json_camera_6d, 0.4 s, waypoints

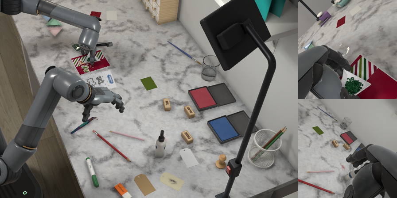R -161 40 1480, -5 67 74, 81 -41 42, 96, tips 17 -13 122, 29 106 124, 6 107 125, -18 107 121. L -262 -192 2013, -5 66 75, 22 74 -63, 53, tips 17 -12 123, 27 -82 125, 6 -82 124, -15 -78 121. Camera 2213, 5 -67 -74
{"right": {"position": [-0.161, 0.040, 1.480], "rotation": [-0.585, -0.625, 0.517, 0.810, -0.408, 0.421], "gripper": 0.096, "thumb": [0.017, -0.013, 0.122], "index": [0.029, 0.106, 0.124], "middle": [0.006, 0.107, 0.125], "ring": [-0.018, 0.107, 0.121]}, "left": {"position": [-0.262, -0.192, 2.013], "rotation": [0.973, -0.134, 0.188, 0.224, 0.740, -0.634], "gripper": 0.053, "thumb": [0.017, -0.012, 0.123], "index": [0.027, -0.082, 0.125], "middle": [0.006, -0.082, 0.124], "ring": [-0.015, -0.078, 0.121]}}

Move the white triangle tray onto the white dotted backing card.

{"right": {"position": [-0.160, 0.039, 1.480], "rotation": [-0.585, -0.625, 0.517, 0.809, -0.409, 0.422], "gripper": 0.096, "thumb": [0.017, -0.013, 0.122], "index": [0.029, 0.106, 0.124], "middle": [0.006, 0.107, 0.125], "ring": [-0.018, 0.107, 0.121]}, "left": {"position": [-0.262, -0.194, 2.011], "rotation": [0.975, -0.125, 0.183, 0.215, 0.740, -0.637], "gripper": 0.037, "thumb": [0.017, -0.016, 0.123], "index": [0.027, -0.078, 0.125], "middle": [0.006, -0.079, 0.124], "ring": [-0.015, -0.075, 0.121]}}
